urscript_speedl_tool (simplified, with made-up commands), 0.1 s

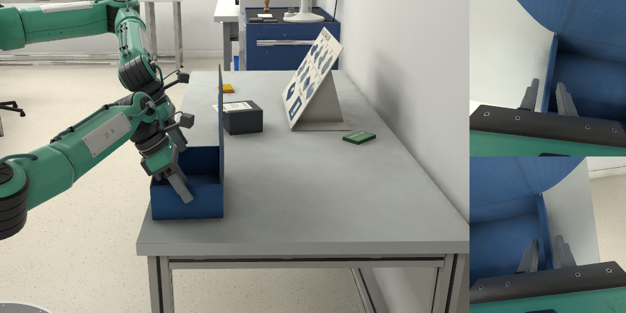R -108 505 1059, 49 87 2, 6 -1 -100, 30. L -139 480 1295, 47 88 4, 5 2 -100, 30. Base. Camera 1349, 0 37 93, 100 1 0

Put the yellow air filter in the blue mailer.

right: speedl(in_tool([0.002, 0.003, -0.144, 0.00, 0.00, 0.00]), a=5)
right: rq_move(185)
left: speedl(in_tool([-0.007, -0.134, -0.123, -0.06, -0.07, 0.32]), a=5)
left: rq_move(186)
set_base([0.000, 0.000, 0.00])
